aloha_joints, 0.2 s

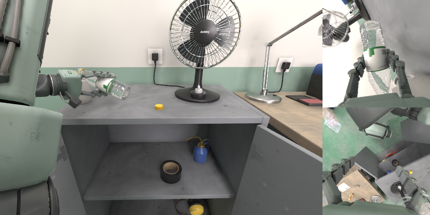R joints 163 6 -109 68 -19 111 -117, 331 44 1214, 0 0 -100, 0 100 0, 116. L joints 154 22 99 118 106 94 111, 397 601 984, 99 3 -16, -16 31 -93, 57. Torso joints 229. Head 44 23. Camera 135 65 1125, 66 64 -39, 69 -72 0
[2.679, 0.390, 1.732, 2.063, 1.854, 1.644, 1.930, 0.49, 2.853, 0.102, -1.905, 1.190, -0.327, 1.931, -2.039, 1.00, 0.229, 0.768, 0.403]

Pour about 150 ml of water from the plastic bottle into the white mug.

[2.712, 0.400, 1.738, 2.062, 1.853, 1.659, 2.006, 0.44, 2.853, 0.104, -1.905, 1.193, -0.327, 1.930, -2.039, 1.00, 0.229, 0.769, 0.403]
